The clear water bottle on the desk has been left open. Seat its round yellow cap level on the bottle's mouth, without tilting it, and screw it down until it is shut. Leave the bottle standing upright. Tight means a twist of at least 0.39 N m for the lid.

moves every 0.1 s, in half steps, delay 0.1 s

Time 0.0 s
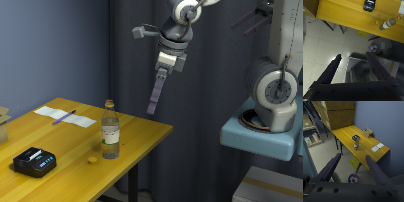C523 R575592616418550474468498595080e617510580 L502608499476596515517489598080e580510495

hold
R500506500 L500504500
R500518500e500518500 L500518500e500518500
R500536500e500536500 L500536500e500536500
R500552500e501550502 L500554500e498550501
R500562500e501554506 L500562500e496554500
R500564500e502554508 L500562500e495554498
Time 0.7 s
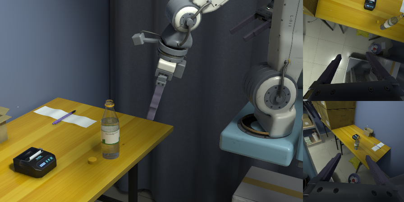C523 R575598616418550474468498595080e617517581 L502615499476596515517489598080e580517495

R500558500e502554504 L500558500e497554499
R500552500e500554500 L500554500e500554500
R500548500e499554494 L500548500e504554500
R500536500e498550487 L500536500e509552500
L500520500
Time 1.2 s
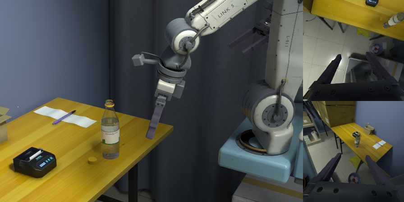C523 R575610616418550474468498595080e617528581 L502627499476596515517489598080e580528495

hold
hold
hold
R479504517502498504500 L479498511499510498495
R454506534502496508500 L454494523500520496500
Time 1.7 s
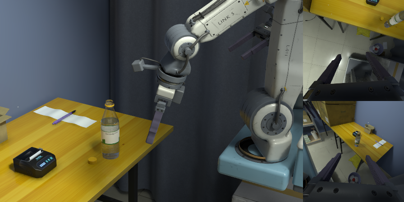C523 R575612616418550474468498595080e617530580 L502628499476596515517489598080e580530495

R413514559504492513500 L416496547498538492500
R380520569504490516500 L388500567497550490495
R353530569504490516500 L372512584495558489500
R341538558501492515500 L371524596493562490495
R334548539499494512500 L379540603492562493500
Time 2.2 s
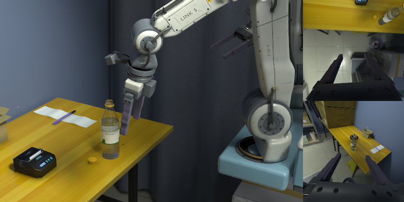C523 R554615628415543469462492592080e612534601 L482628511487598518546489588065e551532496

R334558521498496510500 L388552608492562493495
R335566502496496506500 L399564611491560496500
R339572487497496504500 L407574614492558497500
R343578469496496502500 L421584618490558498500
R350584455496496500500 L430592618491556500500
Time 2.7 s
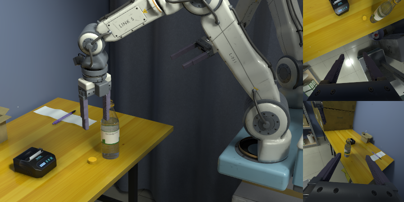C523 R520628631415538464458492591080e592545617 L460640533500599514579491561060e521548509

R359590439496496497500 L441600619489556501500
R367594428496496496500 L452604618490554503500
R378598413496498493500 L464610619491554504500
R388600406497498490500 L475612615491552504500
R408596405497498490500 L483608605492548506500
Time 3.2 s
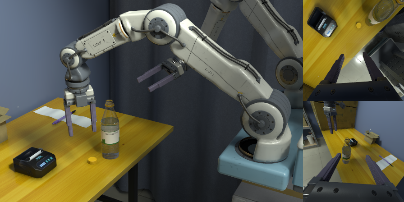C523 R491647617417539460455497589080e568560617 L449662558504600505597495525060e506572527

R424588411498496492500 L492598591493544508500
R447568430499498494500 L497576569495534507500
R466546450500498496500 L499552547498522505500
R484524472 L499528525499512503500
hold
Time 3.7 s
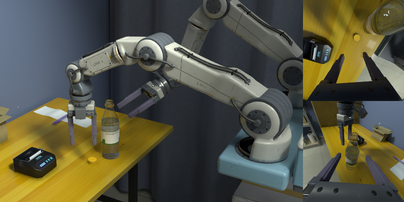C523 R478662601420543458453500588080e556569611 L447679574501600500600499500060e504589537

hold
hold
R500500500
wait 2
R488508495
R475518490
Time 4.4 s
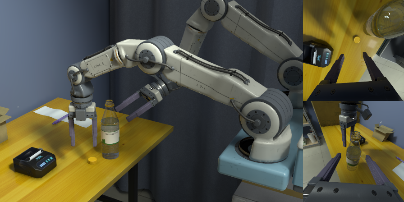C523 R477663600420543458453500588080e555570611 L447680575500600500600500498060e504589538

R460530482499500498500
R450536476
R448536472 L500500500
R452532475
R463524480
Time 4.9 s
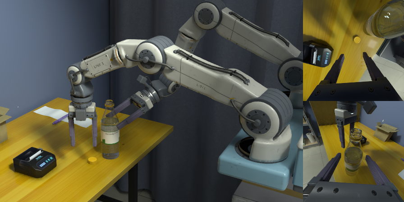C523 R467670596421544458453501588080e549577608 L447680575500600500600500498060e504589538

R475516486
hold
R494504496
hold
hold
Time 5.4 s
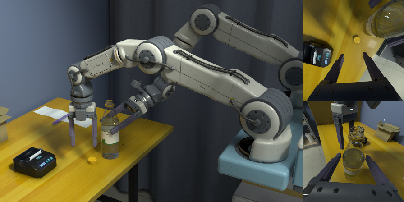C523 R464672594421544458453501588080e547580606 L447680575500600500600500498060e504589538

hold
R500498500502500499495 L500500500500498500495
L500500500500496500500
R500498500500500500495 L500500500500496500495
hold
R500500500500500500495 L500500500500500500495
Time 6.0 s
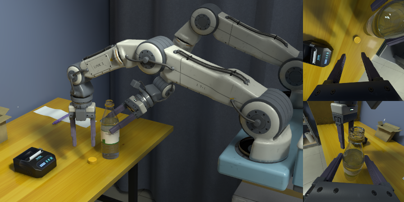C523 R464672594421544458453500588070e547580606 L447680575500600500600500500050e504589538

hold
R500500500500500500495
L501500502
R500500500500500500495 L503502505
R503500501 L506508513
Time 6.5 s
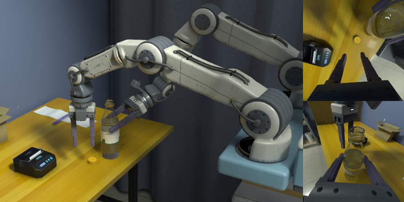C523 R464672594421544458453500588061e547580606 L447680575500600500600500500045e504590538

R505496502500500500495 L511520521
R510492506 L515530530
R522488513500500500495 L520542535
R532486520 L520552535
R536492522500500500505 L517560529
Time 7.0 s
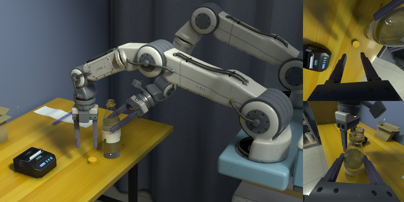C523 R466671595421545458453500588058e548578607 L450685581500600500600500500045e505595541

R535500521 L514564524
R526506516 L509562518
R516506510 L505554511
R509504504 L503542505
L501528502
